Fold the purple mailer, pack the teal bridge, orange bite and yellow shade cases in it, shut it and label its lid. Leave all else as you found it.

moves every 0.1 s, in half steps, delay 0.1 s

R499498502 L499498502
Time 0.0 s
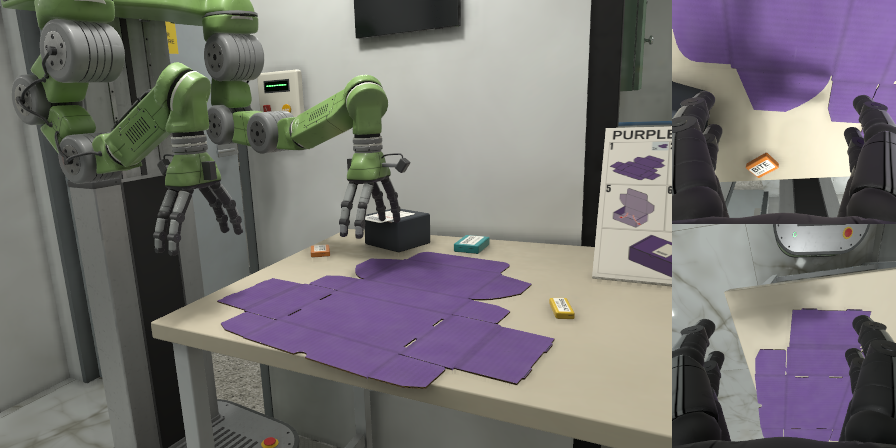C514 R437558483500600500559500581126t518426647i518574647m482574647r482426647e376523522 L515566523500600500441500419126t518574647i518426647m482426647r482574647e462519576

R499494502 L499494502
R499484502e500484500 L499482502e500484500
R499468502e500470500 L499468502e500468500
R499454502e501458498 L499454502e501458498
R499448502e500456500 L499448502e501454498
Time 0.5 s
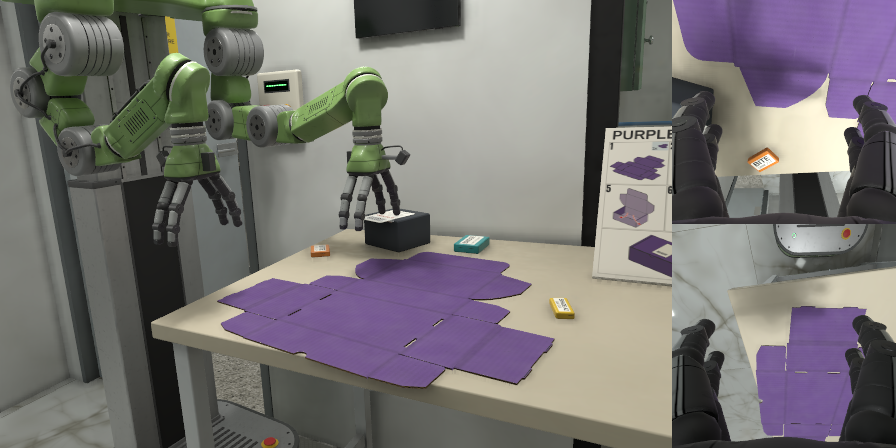C514 R437553483500600500559500581126t518426647i518574647m482574647r482426647e376519522 L515561523500600500441500419126t518574647i518426647m482426647r482574647e462515576

R499450502e500456500 L499450502e501454498
R499454502e500458500 L499456502e500456500
R499454502e500458500 L499456502e500454500
R499454502e500458500 L499454502e500454500
R499456502e500458500 L499456502e500456500
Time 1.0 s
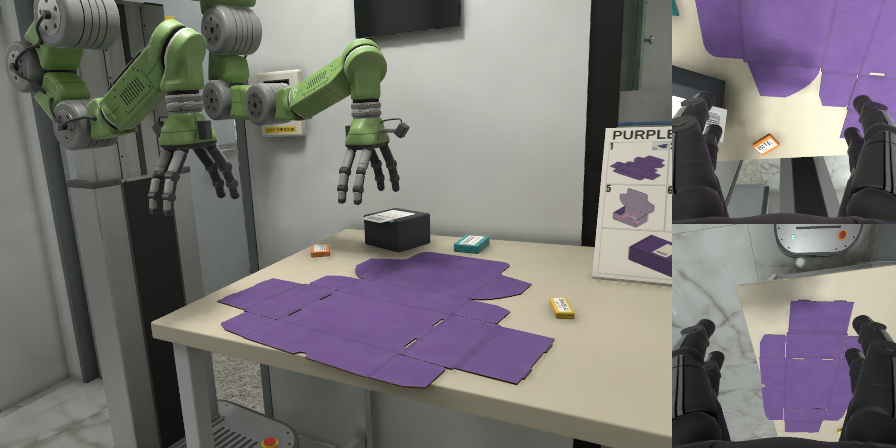C514 R437540483500600500559500581126t518426647i518574647m482574647r482426647e376507522 L515548523500600500441500419126t518574647i518426647m482426647r482574647e462502576

R499464502e500462500 L499464502e500462500
R499480502e500478500 L497480500e500476500
hold
L499498502
hold
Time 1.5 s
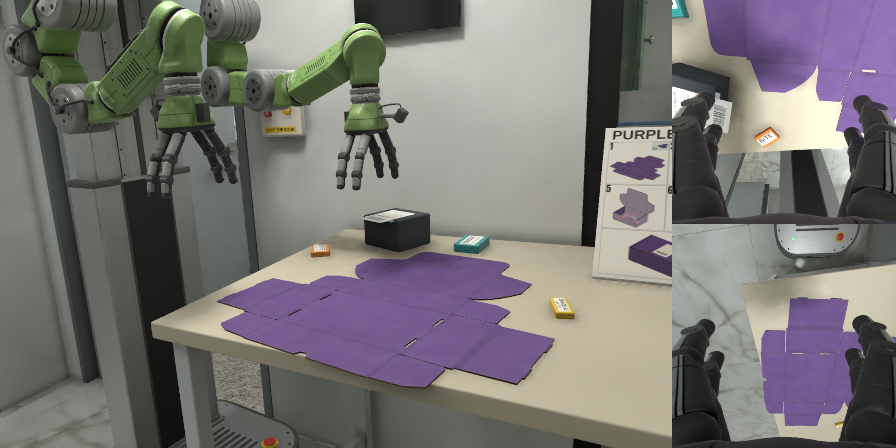C514 R437534483500600500559500581126t518426647i518574647m482574647r482426647e376499522 L515542523500600500441500419126t518574647i518426647m482426647r482574647e462494576

hold
hold
B498495503
B495487508
B492478513
B489469518
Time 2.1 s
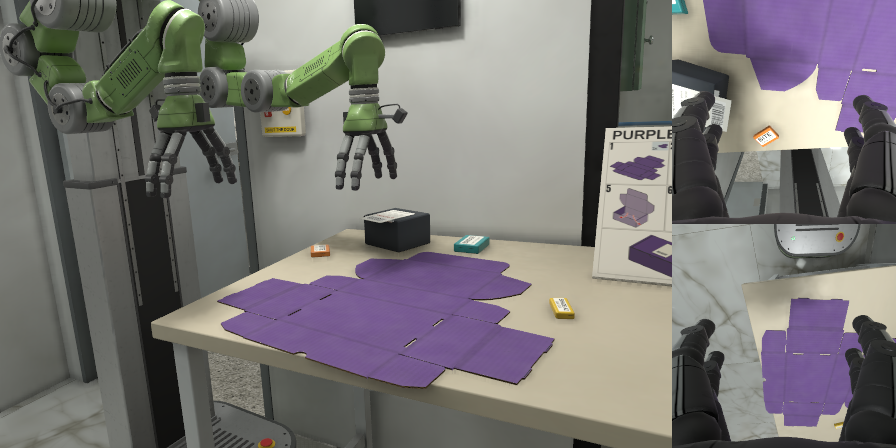C514 R436534483499600500557501582126t518426647i518574647m482574647r482426647e375499521 L514542523499600500443499418126t518574647i518426647m482426647r482574647e460494576

B486460523
B484453527
B483448530
B481443533
B480440535
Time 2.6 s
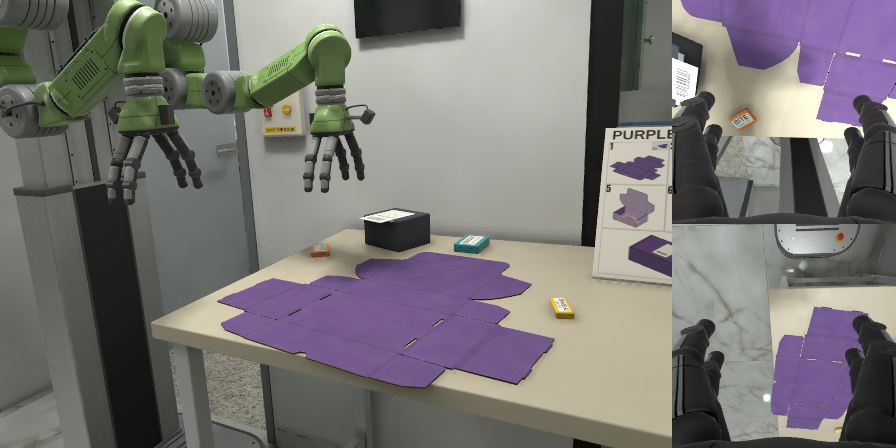C514 R423534471500600500549500587126t518426647i518574647m482574647r482426647e360499505 L496541519500600500451500413126t518574647i518426647m482426647r482574647e440494567

B480438536
B480438536
B480439536
B480441535
B481445532
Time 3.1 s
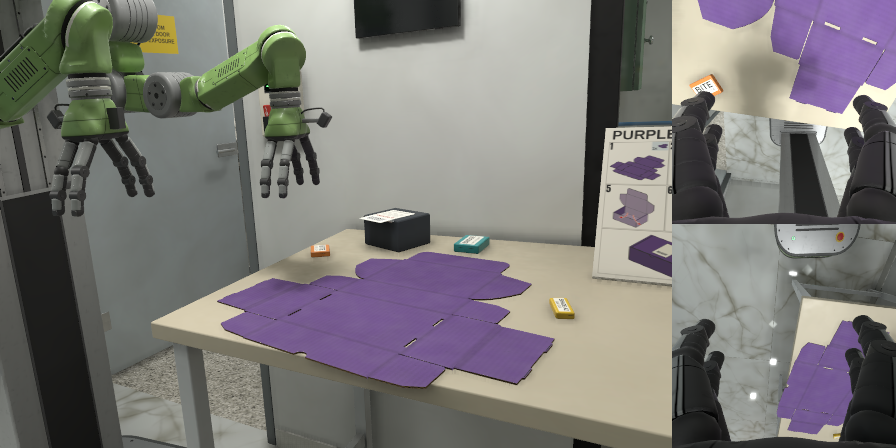C514 R408534454500600500537500593126t518426647i518574647m482574647r482426647e342499479 L475541512500600500463500407126t518574647i518426647m482426647r482574647e413494552

B483451529
B486457525
B488465520
B490473516
B493482511
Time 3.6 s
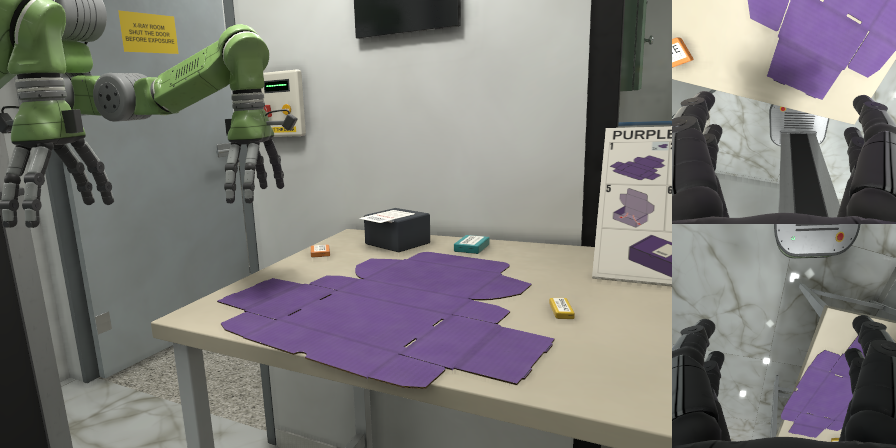C514 R399534440500600500528500596126t518426647i518574647m482574647r482426647e330499458 L460541504500600500472500404126t518574647i518426647m482426647r482574647e393494538

R500498506 B497491505
B500496503
B501492507
B502483515
B503474522
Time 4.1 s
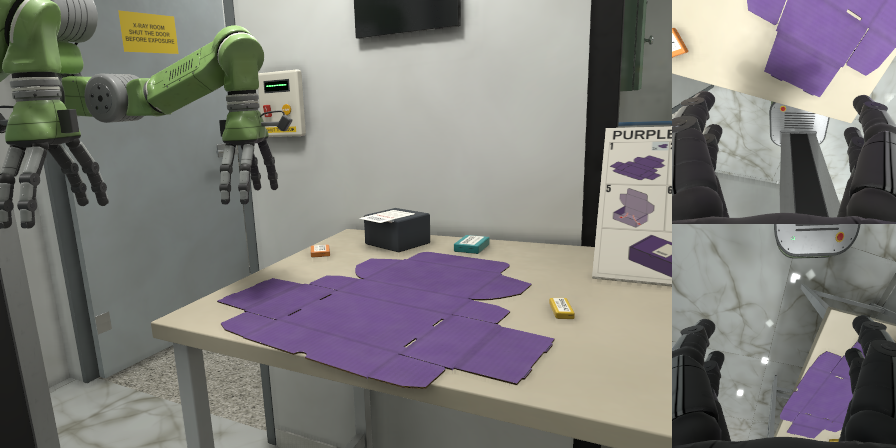C514 R399534439500600500525500597126t518426647i518574647m482574647r482426647e328499453 L458542504500600500475499403126t518574647i518426647m482426647r482574647e389494534

B504467529
B505460534
B505453540
B506448544
B507445548
